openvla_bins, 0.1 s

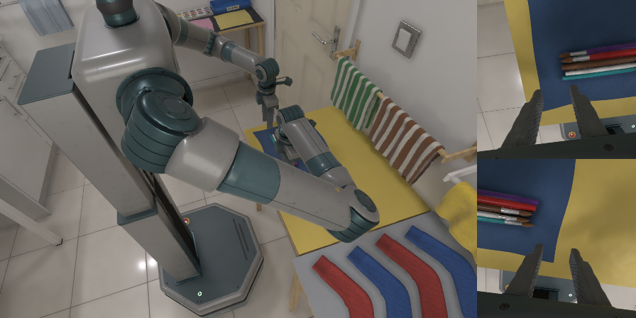R 183 39 1001, 10 63 77, 29 72 -63, 42. L 128 -161 1158, 9 63 77, 28 73 -62, 42. Base. Camera 1641, -9 -63 -77

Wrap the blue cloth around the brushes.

124 129 133 128 128 128 83 124 131 131 128 128 128 84 128 128 128
